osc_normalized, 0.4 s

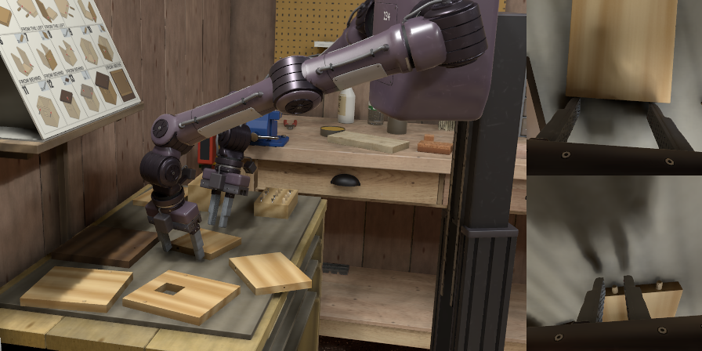R 462 -182 42, 20 24 -95, -77 64 0, 22. L 547 -35 29, -22 -25 -94, -77 63 1, 80. Base. Camera 569 1449 595, -13 -96 -26, -99 12 2

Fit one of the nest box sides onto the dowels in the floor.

[0.036, -0.011, 0.014, -0.002, -0.018, 0.041, -0.13, 0.000, 0.000, 0.000, 0.000, 0.000, 0.000, -0.45, 0.000, 0.000, 0.000]
